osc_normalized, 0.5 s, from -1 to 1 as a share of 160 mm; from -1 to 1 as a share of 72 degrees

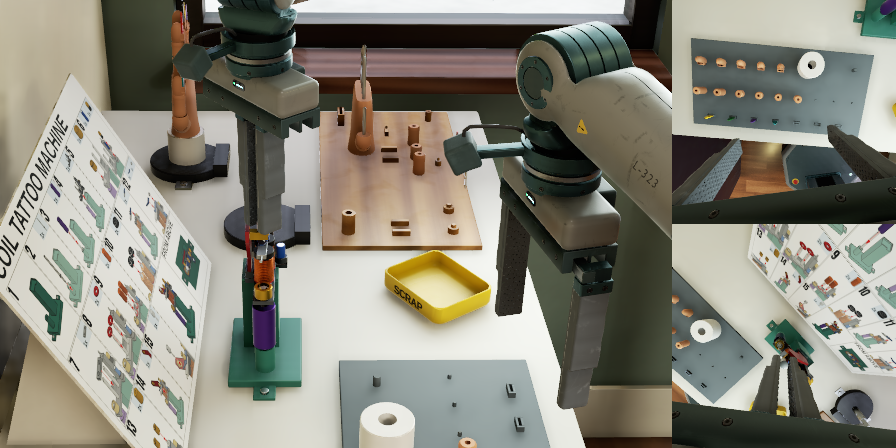R 725 -58 194, 0 0 -100, 43 -90 0, 12. L 528 196 178, 0 0 -100, 0 -100 0, 128. Base. Camera 914 925 767, -23 -83 -50, -97 25 1

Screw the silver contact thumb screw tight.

[0.000, -0.001, -0.001, 0.005, 0.001, 0.789, 0.58, 0.000, 0.000, 0.000, 0.000, 0.000, 0.000, -1.00, 0.000, 0.000, 0.000]
